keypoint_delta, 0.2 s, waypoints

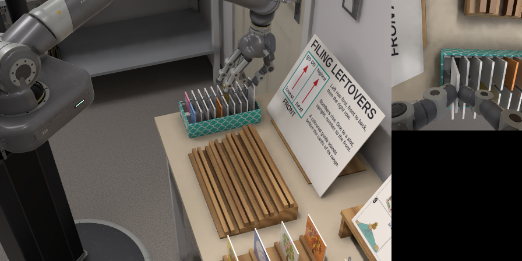R 128 1009 1360, -10 99 -3, -96 -11 -26, 0, tips 0 -12 175, 30 95 176, 0 10 177, -30 97 176. Base. Camera 1946, -3 67 75, 100 5 0

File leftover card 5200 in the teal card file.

R501507495501501501501501501t500509496i500500500m500488495r500500500 B500500500
